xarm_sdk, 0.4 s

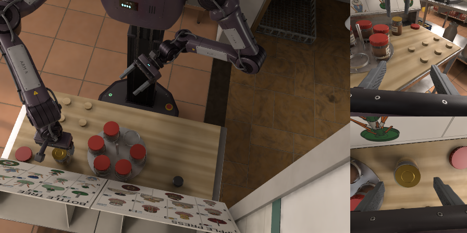R 562 -191 1001, 0 -1 -100, -1 -100 1, 88. L 250 -4 1010, 71 -61 -34, -65 -76 0, 79. Base. Camera 948 137 2227, -44 4 -90, -16 98 13
right.set_servo_cartesian([562.4, -191.0, 1001.0, 179.5, -0.2, -0.4])
right.set_gripper_position(681)
left.set_servo_cartesian([250.2, -3.5, 1010.2, 179.4, -70.1, -40.0])
left.set_gripper_position(611)
base.move(0.0, 0.0, 0.0)

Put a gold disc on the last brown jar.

right.set_servo_cartesian([566.2, -188.1, 993.0, 179.6, -0.1, 16.3])
right.set_gripper_position(550)
left.set_servo_cartesian([250.4, -3.1, 1010.1, 179.4, -70.1, -39.9])
